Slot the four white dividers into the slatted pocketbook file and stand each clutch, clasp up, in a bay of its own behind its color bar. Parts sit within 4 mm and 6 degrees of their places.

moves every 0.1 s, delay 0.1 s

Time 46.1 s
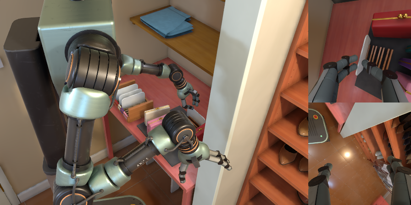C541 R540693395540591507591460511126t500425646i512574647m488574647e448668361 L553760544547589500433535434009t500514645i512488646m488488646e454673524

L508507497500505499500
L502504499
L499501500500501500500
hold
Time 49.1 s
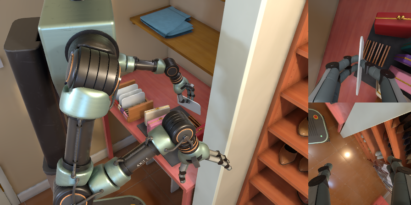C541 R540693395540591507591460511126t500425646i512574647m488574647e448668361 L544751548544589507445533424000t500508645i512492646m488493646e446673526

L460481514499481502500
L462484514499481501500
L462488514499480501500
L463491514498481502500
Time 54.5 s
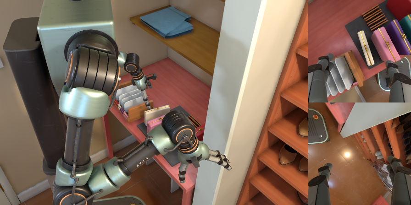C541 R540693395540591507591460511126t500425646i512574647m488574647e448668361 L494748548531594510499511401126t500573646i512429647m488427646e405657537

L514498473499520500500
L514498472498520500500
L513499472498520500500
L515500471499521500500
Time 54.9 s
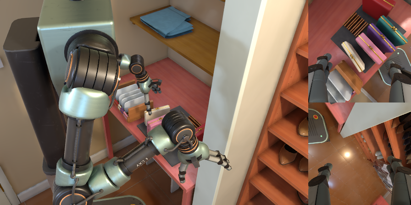C541 R540693395540591507591460511126t500425646i512574647m488574647e448668361 L501747537533595499471509405126t500575645i512426646m488426646e408662531

L514503470499521501500
L515504469499520501500
L516506469499519501500
L517507467499520501500
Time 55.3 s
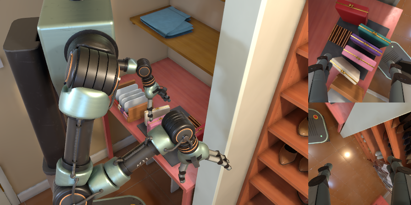C541 R540693395540591507591460511126t500425646i512574647m488574647e448668361 L508748524530595488444508417126t500575645i512426646m488426646e415668521

L518509468499521501500
L518511471499520501500
L519513472499519501500
L518514474499518501500
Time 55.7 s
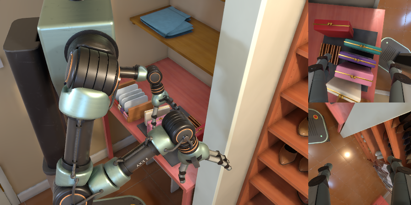C541 R540693395540591507591460511126t500425646i512574647m488574647e448668361 L516752511524595479423506437126t500575645i512426646m488426646e427673511

L512513482500512500500
L506512490500506500500
L501509497500502500500
L499504500
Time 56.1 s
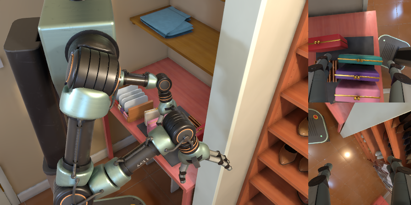C541 R540693395540591507591460511126t500425646i512574647m488574647e448668361 L521758503519595475412505452126t500575645i512426646m488426646e437675505

L498502501
hold
hold
hold
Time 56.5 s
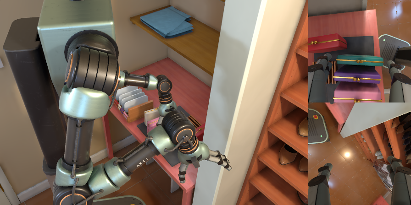C541 R540693395540591507591460511126t500425646i512574647m488574647e448668361 L521759503519595475412505452126t500575645i512426646m488426646e437675505

Lt500502499i500499499m500499499
L499499500t500509495i500491496m500491496
Lt500519488i500481489m500481489
Lt500523483i500476485m500476485
Lt500519485i500480486m500480486
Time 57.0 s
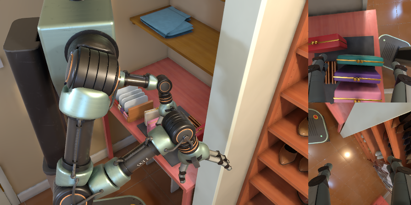C541 R540693395540591507591460511126t500425646i512574647m488574647e448668361 L521759503519595475412505452126t500587638i512414640m488414640e437675505

hold
hold
hold
hold
L500504500t500492507i500509505m500509505
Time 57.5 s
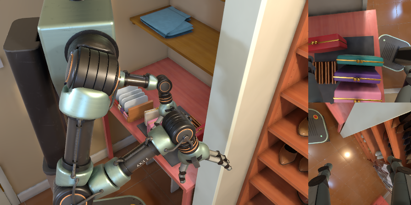C541 R540693395540591507591460511126t500425646i512574647m488574647e448668361 L521759503519595475412505452126t500602626i512398629m488398629e437675505

L500510500t500488510i500513508m500513508
L500515500t500488510i500512507m500512508
L499518500t500495504
L499515500501501499500t500492505i500505503m500505503
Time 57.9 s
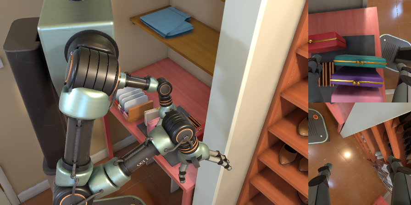C541 R540693395540591507591460511126t500425646i512574647m488574647e448668361 L522764503519595475412505452126t500591636i512410636m488410637e439675506

L499511500t500496503m500505503
L500506501500500500500t500494503i500504502m500507503
L500504501t500487506i500510505m500512506
L499502501t500494504i500506504m500506504
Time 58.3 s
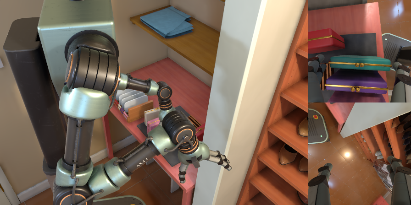C541 R540693395540591507591460511126t500425646i512574647m488574647e448668361 L522768503519595475412505453126t500585639i512415639m488417640e441676506

L499501500t500493505i500508506m500508506
Lt500504499i500507505m500507504
Lt500507496i500509504m500498499
Lt500496502i500502501m500504502
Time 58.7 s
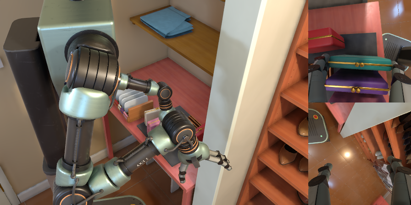C541 R540693395540591507591460511126t500425646i512574647m488574647e448668361 L522769503519595475412505453126t500581642i512423645m488423645e442676506

Lt500483507i500508503m500513505
Lt500472509i500516504m500522506
Lt500473508i500521506m500522506
Lt500470508i500526507m500526507
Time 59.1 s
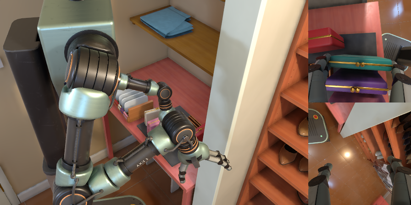C541 R540693395540591507591460511126t500425646i512574647m488574647e448668361 L522769503519595475412505453126t500577644i512425646m488425646e442676506

L500499500
L500492500t500472508
L499483501
L498467502
L497454503
L494446508
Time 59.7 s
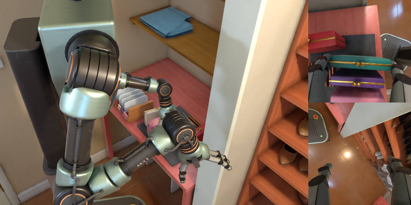C541 R540693395540591507591460511126t500425646i512574647m488574647e448668361 L521762503519595475412505453126t500578644i512425646m488425646e438675506

L489446514
L483457523500500500500
L478468532t500472508i500527507
L473481540
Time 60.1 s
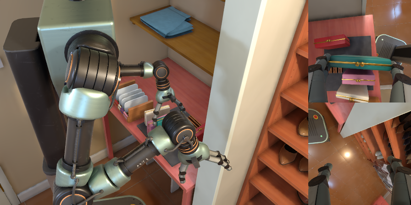C541 R540693395540591507591460511126t500425646i512574647m488574647e448668361 L517741509519595475412505453126t500578644i512425646m488425646e428674512

L469488545501500500500
L466494548501500501500
L466498548
L468500548501500501500
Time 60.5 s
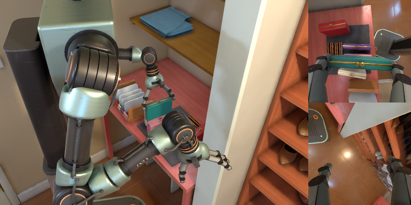C541 R540693395540591507591460511126t500425646i512574647m488574647e448668361 L504736526518595476412505453126t500578644i512425646m488425646e416664536

L469502548t500473508i500528507m500526507
L470503548502499501500
L470504550
L472505551503500501500
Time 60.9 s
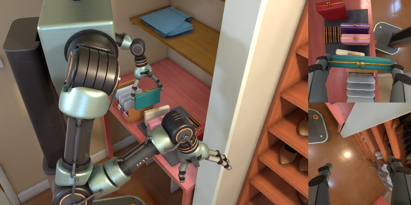C541 R540693395540591507591459511126t500425646i512574647m488574647e448668361 L491737546517596477412505452126t500578643i512426646m488426646e410644560

L474507551503500501500
L474507551503499502500
L474507551503499502500
L473507550503500502500
